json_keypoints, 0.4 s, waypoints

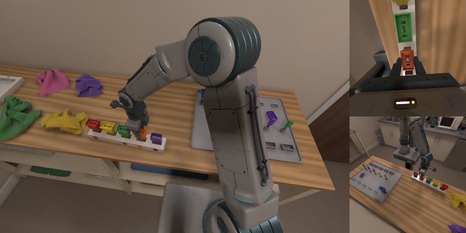R 359 370 964, -1 5 -100, 100 -7 -1, 33. Base. Camera -3 161 1572, 60 9 -79, 15 -99 0
{"arm": {"points": [359.7, 363.5, 1083.7, 332.5, 371.9, 964.1, 385.4, 368.2, 963.6]}, "base": [0.0, 0.0, 0.000]}

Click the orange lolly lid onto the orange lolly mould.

{"arm": {"points": [359.7, 363.8, 1075.5, 349.6, 371.1, 955.7, 370.0, 369.6, 955.7]}, "base": [0.2, 0.0, 0.000]}
